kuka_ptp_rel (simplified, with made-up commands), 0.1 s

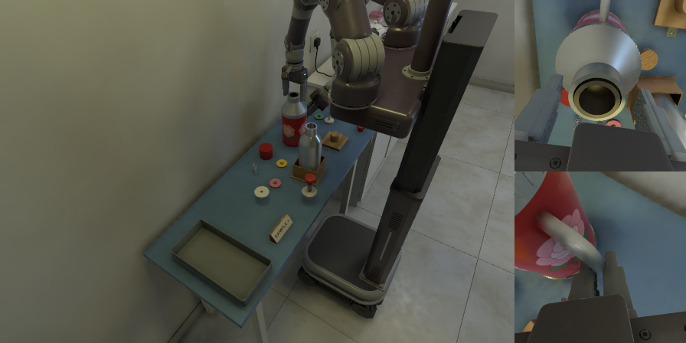R joints 23 74 52 67 -58 -50 -15, 395 -175 97, 50 49 -71, 70 -71 0, 11. L joints -38 43 41 68 0 28 -56, 396 -78 257, 0 0 -100, -100 8 0, 74. Torso joints 941. Base. Camera -188 934 982, 45 -55 -71, -82 -57 -8

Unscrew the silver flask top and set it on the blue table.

R: GRIP(0.0)
L: PTP_REL {A1 -0.01, A2 0.43, A3 0.06, A4 -0.26, A5 0.00, A6 -0.24, A7 0.01}
